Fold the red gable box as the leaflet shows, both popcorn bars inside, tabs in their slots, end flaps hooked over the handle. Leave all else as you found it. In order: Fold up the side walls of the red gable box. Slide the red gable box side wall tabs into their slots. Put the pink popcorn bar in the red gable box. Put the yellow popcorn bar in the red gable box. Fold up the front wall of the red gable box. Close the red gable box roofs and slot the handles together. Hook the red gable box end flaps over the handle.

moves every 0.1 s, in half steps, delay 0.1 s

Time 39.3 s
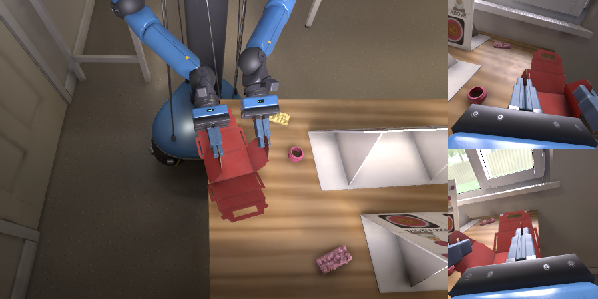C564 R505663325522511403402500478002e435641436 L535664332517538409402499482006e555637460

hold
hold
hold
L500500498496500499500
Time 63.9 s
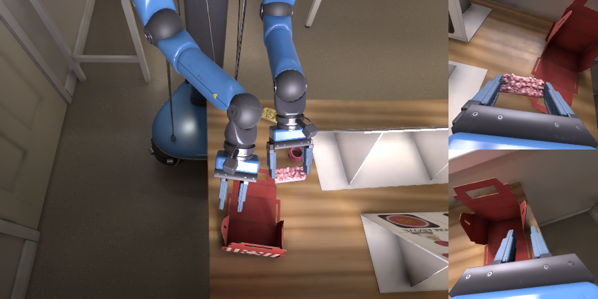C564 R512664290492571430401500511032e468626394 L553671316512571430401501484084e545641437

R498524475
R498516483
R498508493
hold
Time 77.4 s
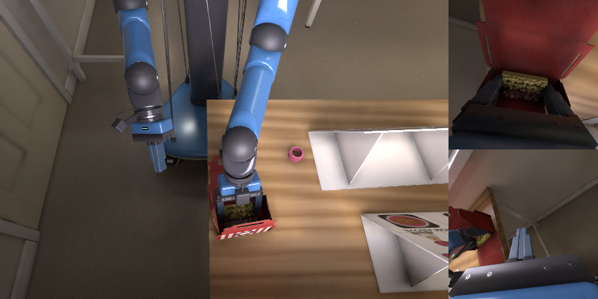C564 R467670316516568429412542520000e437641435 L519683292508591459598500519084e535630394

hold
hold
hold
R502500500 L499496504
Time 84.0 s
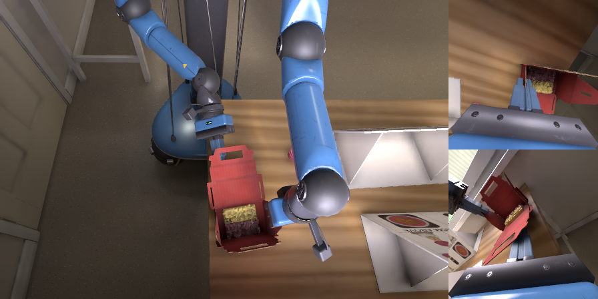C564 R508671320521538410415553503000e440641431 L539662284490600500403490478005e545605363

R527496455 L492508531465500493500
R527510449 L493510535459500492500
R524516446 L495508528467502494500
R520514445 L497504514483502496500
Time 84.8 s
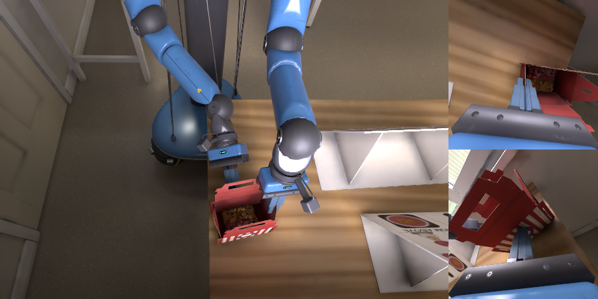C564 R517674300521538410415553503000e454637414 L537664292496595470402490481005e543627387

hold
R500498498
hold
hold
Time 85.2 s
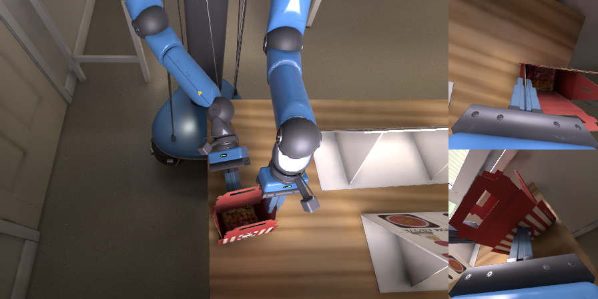C564 R517674298521538410415553503000e455636412 L537664292496595469402490481005e543627388

R499498506
R496498516
R494504523
R494510525
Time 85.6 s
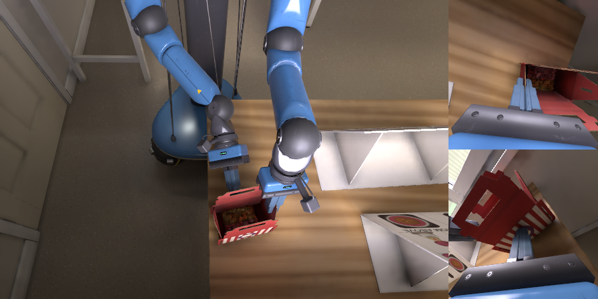C564 R517673300521538410415553503000e454637413 L537664292496595469402490481005e543627388

R495508519
hold
hold
hold
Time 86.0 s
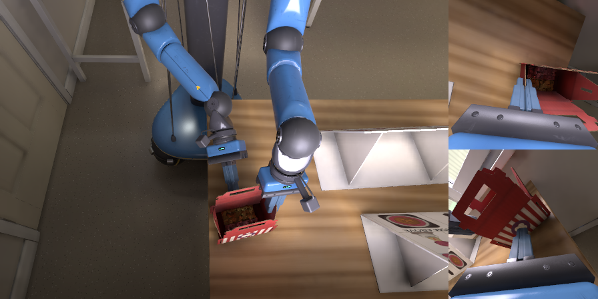C564 R516675304521538410415553503000e452638416 L537664292496595469402490481005e543627388

L500500500500500500521
hold
hold
hold
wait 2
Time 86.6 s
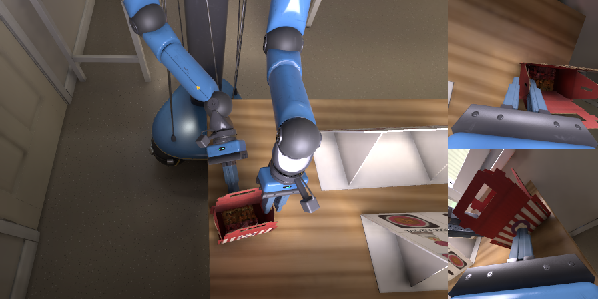C564 R516675303521538410415553503000e453638416 L537664292496595469402490481026e543627388

R494496501 L500494500498498500500
R475490502 L502480500493494494500
R456484502503498497500 L502462500488490489500
R450476496511494488500 L502448500484482488500
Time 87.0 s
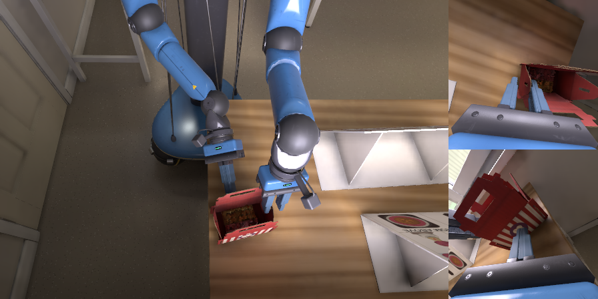C564 R512673304521538410416553503000e451638417 L537661292500594466403492479026e543627388

R453470491517490481500 L508444502484474488500
R458468488520488476500 L524464504496462501500
R463468485520488476500 L533488506508452516500
R469472482522486477500 L537502507515446524500
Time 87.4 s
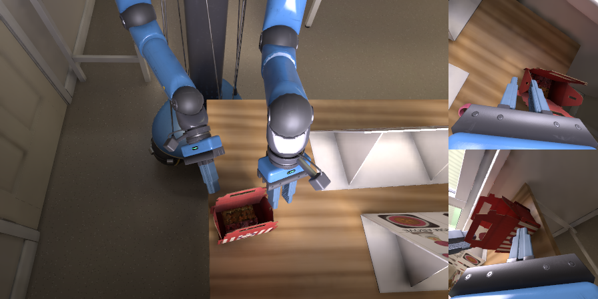C564 R503668302532544416423563504000e445639421 L540652292511591460408494461026e541628390

R475476477525486475500 L535508509516444527503
R480478472525486475500 L523512506516444527500
R483482467524486477500 L513516505517444525517
R491488461526486478500 L507518504517444525500
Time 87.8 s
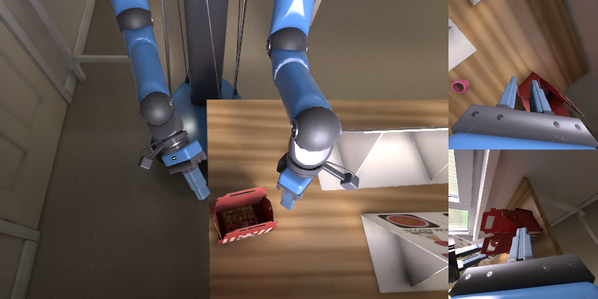C564 R497662296551551431436577510000e444638415 L547654294505597477439485422035e544624384

R497494454528488478500 L504518501514444526540
R502496449529488480500 L502516499514444526540
R504498450529488482500 L499512498516444527537
R502498457522490485500 L494508499516444527500
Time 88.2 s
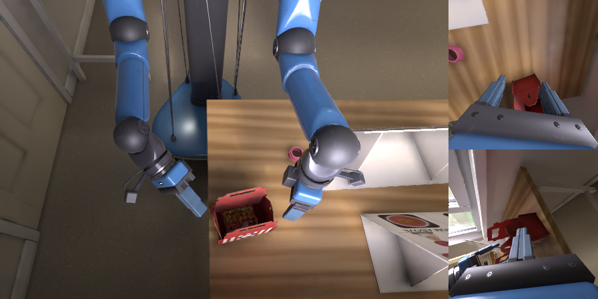C564 R496661286565555448448583521000e444633398 L548658294493599489480487403078e548621379

R501498469517494488500 L488502499514446526500
R500498484510496492500 L487500501511454521500
L492500500509466515500
L496500499506480510500
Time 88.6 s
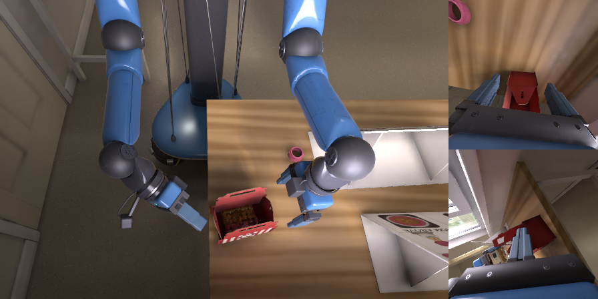C564 R496661280572554457454584528000e444626385 L545659294479598494519498402094e551618376

L498498500
hold
hold
R499500498 L490500498
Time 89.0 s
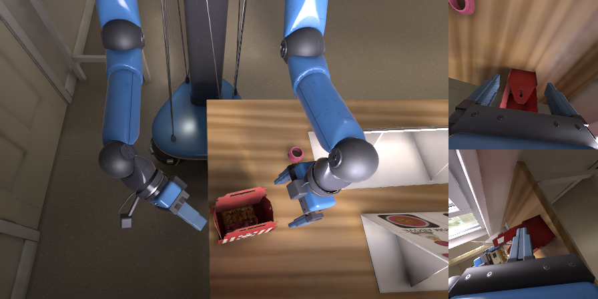C564 R496661280572554457453584528000e444626385 L545659293476597494525500403094e551617375

R498500493 L479500493499500498500
L467502490499500496500
L458502488501502494500
L452502486502500492500
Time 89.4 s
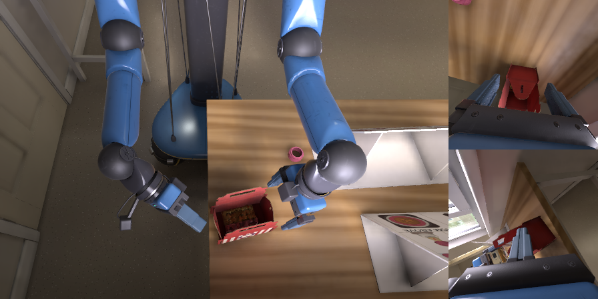C564 R496661279572554457453584528000e444626384 L541660292478597494524499403094e549617374

L448502487502500490500
L446502487502500490500
L444502486502500490500
L448504487502500490500
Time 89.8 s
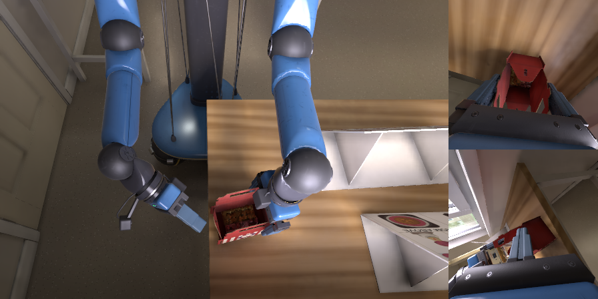C564 R496661279572554457453584528000e444626384 L530660289485599496524500403094e542614371

L457504490502500492500
L475500494
hold
L500500500498500500500
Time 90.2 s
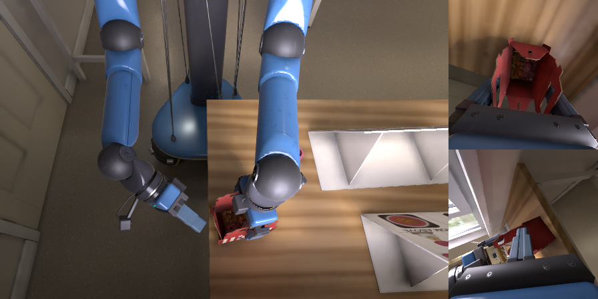C564 R496661279572554457453584528000e444626384 L520661287490599497524500403094e537610367

L502500500498500500478
L500498500500500500500
L500498500
hold
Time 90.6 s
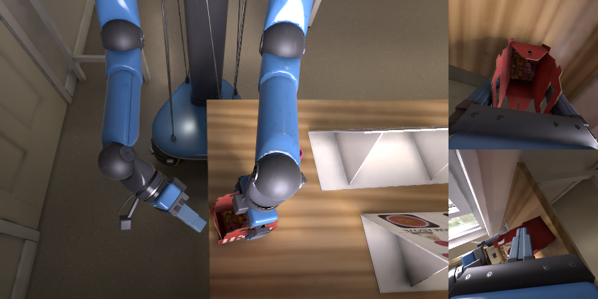C564 R496661279572554457453584528000e444626384 L521661287490599497524499403090e537610368

hold
hold
L500500500500500500490
L500500500500500500490
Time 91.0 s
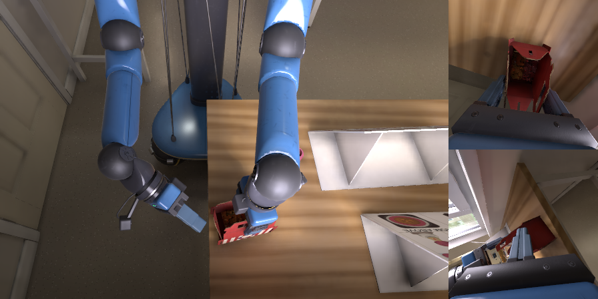C564 R496661279572554457453584528000e444626384 L521661287490599497524499403066e537610368

L500498500500500500490
hold
hold
hold
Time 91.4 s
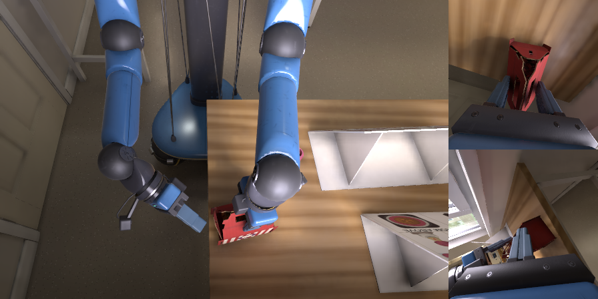C564 R496661279572554457453584528000e444626384 L521661287490599497524500403054e537610367

L500500502500500500490
L500502502
L500508502500500500490
L500512500500500500490
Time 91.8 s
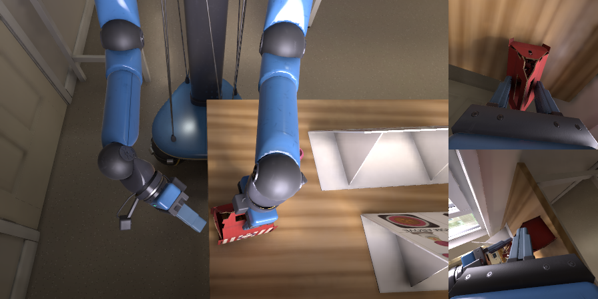C564 R496661279572554457453584528000e444626384 L521661287490599497524499403048e537610367

L500516500
L500522502
L500526502
L500530500
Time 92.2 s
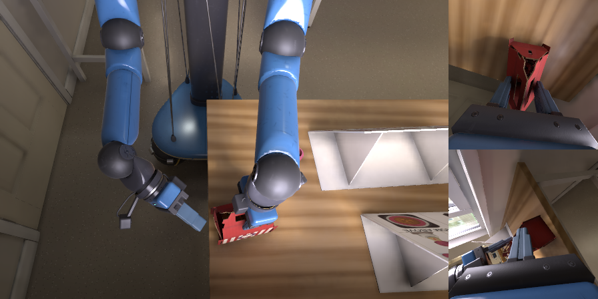C564 R496660280572554457453584528000e444626384 L521661287491599496524499403048e537609367

R501502496 L500534502
R505500495 L500536502
R509498496 L500540502
R507500496 L500542502
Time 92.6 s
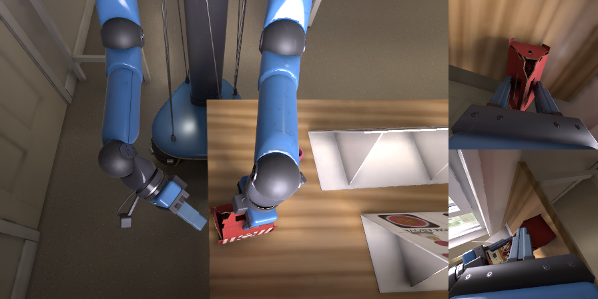C564 R496660280572554456453584528000e444626384 L521661287491600497524499403048e536609367

L500546502
L500548502
R502506492 L500550502
L500552502
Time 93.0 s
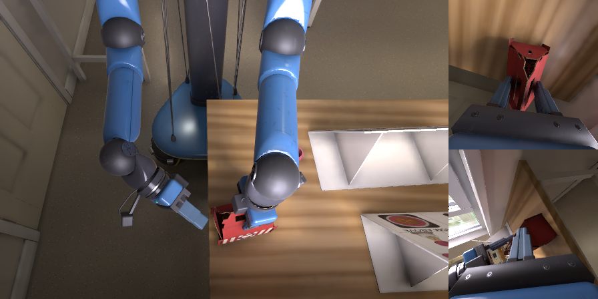C564 R497659281572554456453584528000e444626384 L521661287491600496524498403048e536608366

hold
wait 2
R506504491
R514502493 L501550502
R520500495 L501548502
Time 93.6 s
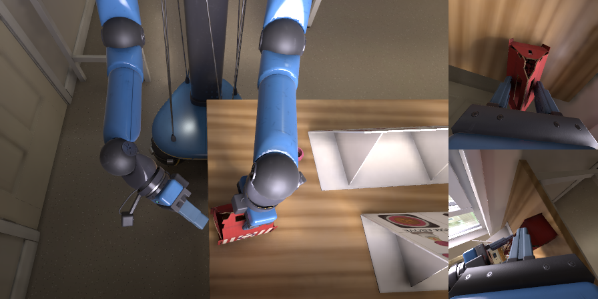C564 R498659281572554456453584528000e444626384 L521661287491600496524498403048e536608367

R524500496
R524500496
R524500496
R524502496
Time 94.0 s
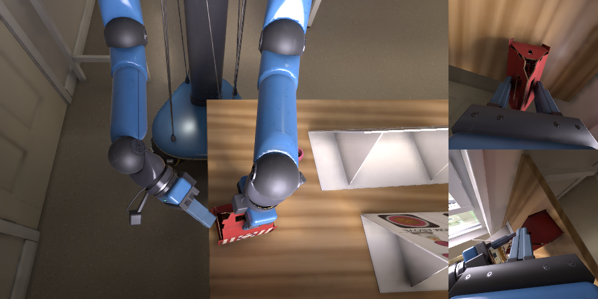C564 R502658281572554456453584528000e446626384 L520661287491600496524498403048e536609367

R522504495
R526504494 L500548502
R530504495
R531510499
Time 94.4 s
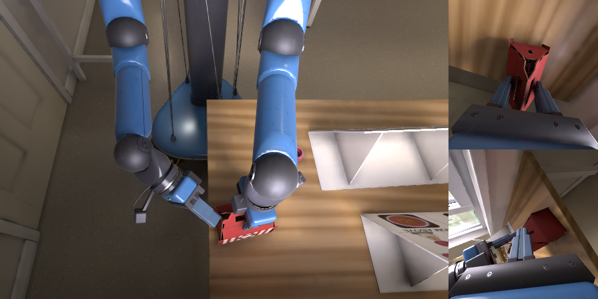C564 R504656281571554455454584528000e447626385 L521661287492600496524498403048e536609367

R533512500
hold
hold
R520514501
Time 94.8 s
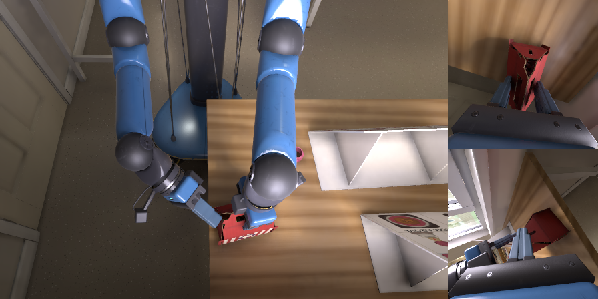C564 R505656281571554454453584528000e448626385 L521661286493600496525498403048e536609367

R510514500
R499516498 L498542501
R489516495 L500536502503502505510
R479516493 L501526502
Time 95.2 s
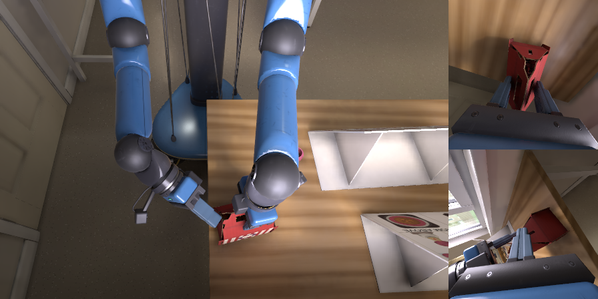C564 R504657281572554456453584527000e447626385 L521661286491600496525498403048e536609367

R474514489 L501516502501500502522
R474512489 L501504502
R477508494 L503482503500502500525
R482506500 L520470509501502496500
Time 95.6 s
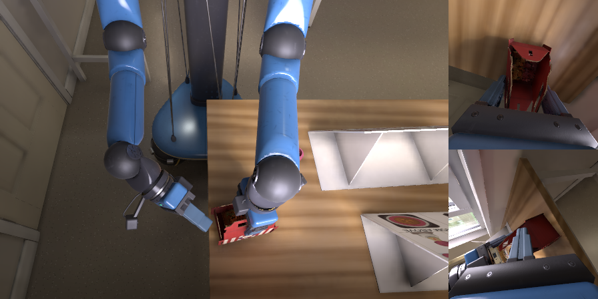C564 R500660279572554457453584528000e445626384 L521662286490599497525499403070e537610368

R487504501 L542468514502500490504
R492504500 L564470518504500484500
L576472519507500479480
L568480517507500479500
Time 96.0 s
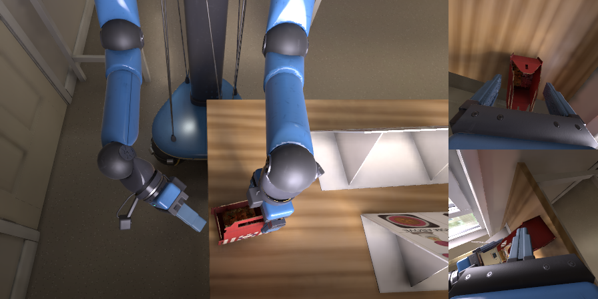C564 R496660279572554457453584528000e444626384 L529655289497600498524499403088e539611368

L549488512505500481500
L525494508
L505498503501500496500
hold
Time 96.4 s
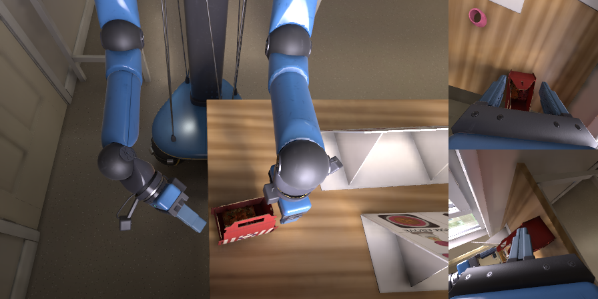C564 R496661279572554457453584528000e444626384 L540652292510599502524499403070e540611368

L500500500500500498460
L500500500500500500460
L500500500500500500460
hold
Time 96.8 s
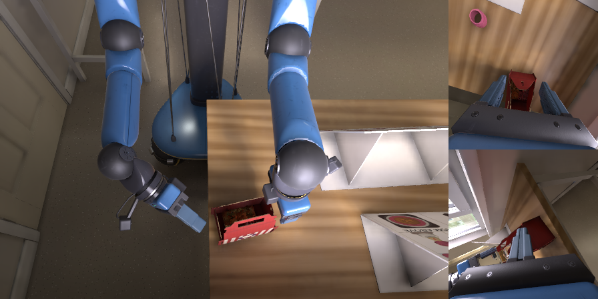C564 R496661279572554457453584528000e444626384 L540652292510599502524499403070e540611368

L500500500500500500460
L500500500500500500460
L500500500500500500469
hold
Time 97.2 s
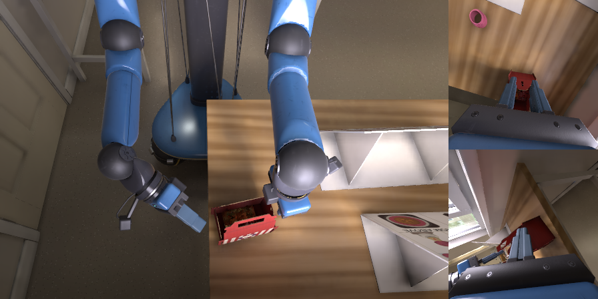C564 R496661279572554457453584528000e444626384 L540652292511599502524499403025e540611368

hold
hold
hold
hold
L491506496500498500500
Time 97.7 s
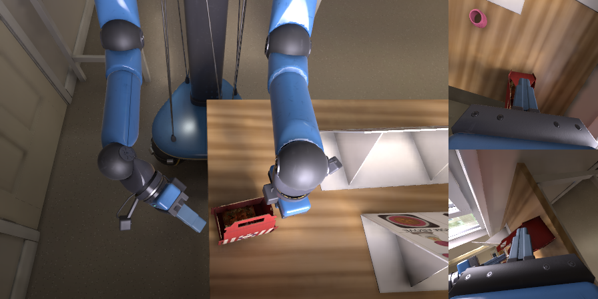C564 R496661279572554457453584528000e444626384 L540652291511599502524499403000e540611368

L482512491
L485514492500498502500
L495512497
L502508500500500500500
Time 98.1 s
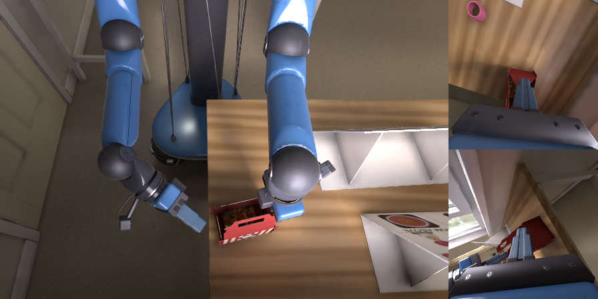C564 R496661279572554457453584528000e444626384 L537655290510599502525500403000e539610367

L505504503
L512504503
L516504504
L515506506
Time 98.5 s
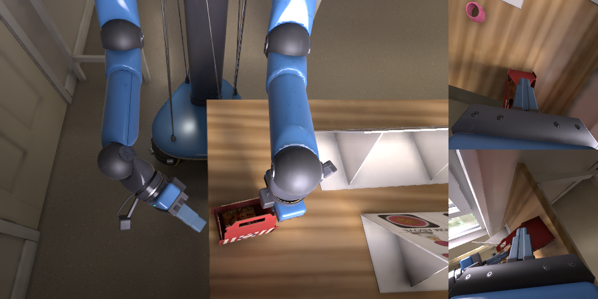C564 R496661279572554457453584528000e444626384 L539655290510599502525500403000e539610367

L515506506
L514506503
L512504503
L509498504
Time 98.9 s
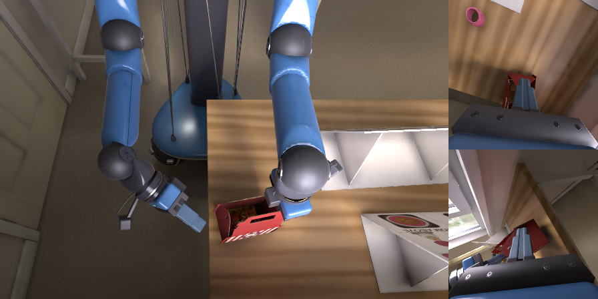C564 R496661279572554457453584528000e444626384 L541655291510599502525500403000e541611368

L507490504500500500540
L507492504499500506540
L509498504497500514540
L513504505495500521540
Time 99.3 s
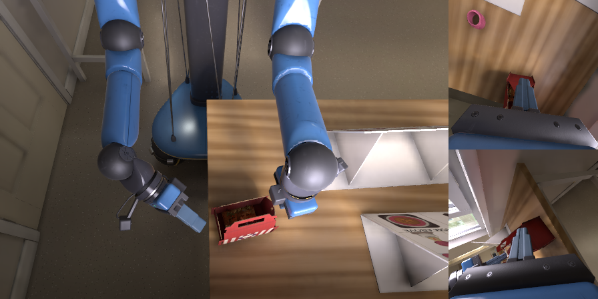C564 R496661279572554457453584528000e444626384 L543654292508600502525500403000e542612369

L513508505493500527540
L509514504493500529540
L504520501493500529540
L500518500492500523540
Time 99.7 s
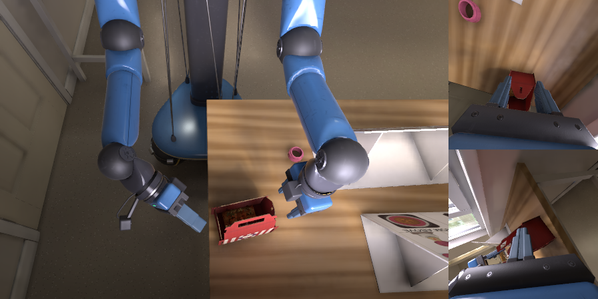C564 R496661279572554457453584528000e444626384 L545656293487599497525500403056e548615372

L498514501496500516530
L498506500498500510500
hold
L500500500
